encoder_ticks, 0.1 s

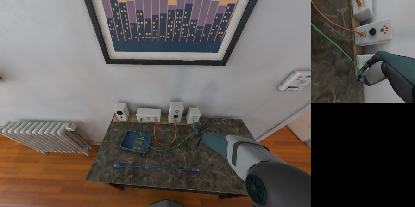R joints -62 37 106 -11 -49, 364 546 100, 55 7 -83, -16 99 -2, 2, tips 15 36 124, 16 61 126, 6 45 63. Torso joints 575. Base. Head 75 45. Camera -39 251 769, 18 68 -71, 97 -26 0
1339,2470,3258,1922,1496,2,15,36,124,16,61,126,6,45,63,575,0,0,2048,2901,2561

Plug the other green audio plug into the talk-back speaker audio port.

1332,2476,3244,1953,1429,0,17,50,120,18,47,121,6,45,63,575,0,0,2048,2900,2561
